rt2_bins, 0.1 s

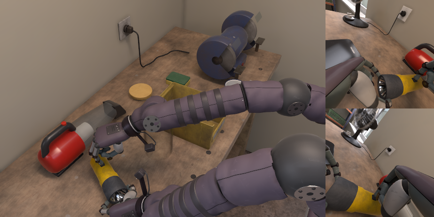R 785 249 960, 30 18 -94, 64 69 34, 0, tips 22 46 89, 16 42 140, 6 35 80, -9 32 71, -22 31 63. L 688 301 916, 62 -51 -59, -44 -85 28, 40, tips 15 -2 140, 15 -78 141, 7 -36 67, -9 -35 59, -22 -34 53. Camera 309 670 1725, 38 -64 -67, -86 -51 0

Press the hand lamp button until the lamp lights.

0 129 128 130 128 128 128 255 128 128 128 128 128 128 128 128 128 128 128 128 128 128 128 128 128 128 128 128 128 199 128 128 128 128 128 128 128 128 128 128 128 128 128 128 128
